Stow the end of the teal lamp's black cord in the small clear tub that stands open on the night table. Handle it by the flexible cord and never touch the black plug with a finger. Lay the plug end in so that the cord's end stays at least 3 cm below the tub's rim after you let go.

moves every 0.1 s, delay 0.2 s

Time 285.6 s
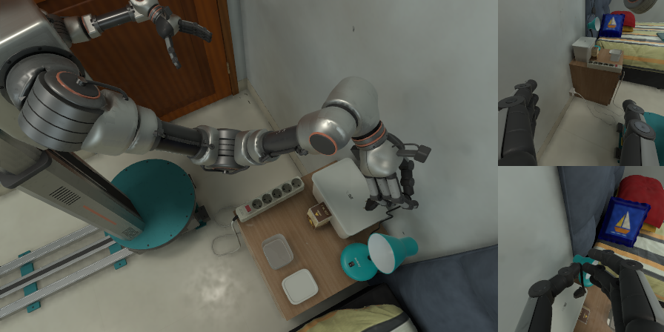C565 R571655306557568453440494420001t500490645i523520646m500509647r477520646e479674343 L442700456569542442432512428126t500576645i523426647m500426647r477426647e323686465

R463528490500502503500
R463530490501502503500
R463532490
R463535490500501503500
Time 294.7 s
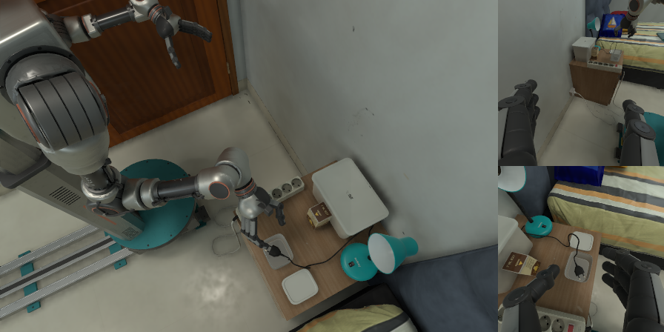C565 R506720302541574446428490432066t500457644i523541646m500541646r477541646e399692321 L442700456569542442432512428126t500576645i523426647m500426647r477426647e323685465

hold
hold
hold
hold
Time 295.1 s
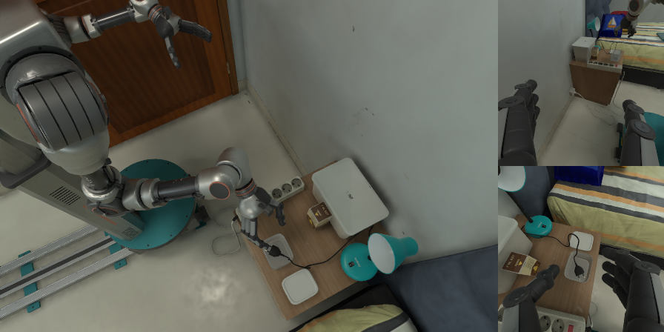C565 R506720302541574446428490432066t500457644i523541646m500541646r477541646e399692321 L442700456569542442432512428126t500576645i523426647m500426647r477426647e323685465

hold
hold
hold
hold
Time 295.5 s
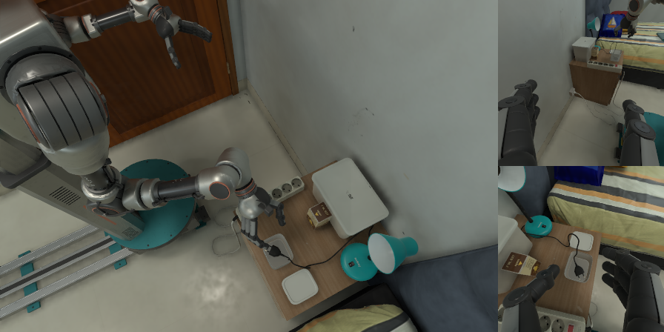C565 R506720302541574446428490432066t500457644i523541646m500541646r477541646e399692321 L442700456569542442432512428126t500576645i523426647m500426647r477426647e323685465

done
